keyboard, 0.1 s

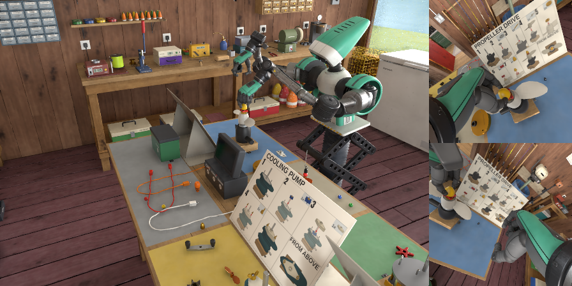R 141 515 1768, 1 100 0, -91 1 -41, 25, tips 16 19 107, 17 75 108, 6 44 74, -10 40 66, -21 39 59. L 141 597 1550, -6 99 14, 92 0 40, 12, tips 15 -28 124, 15 -65 125, 7 -45 63, -10 -43 56, -22 -42 51. Base. Camera 1657, -1 46 89, 100 1 0

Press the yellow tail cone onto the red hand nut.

L> f2 x12
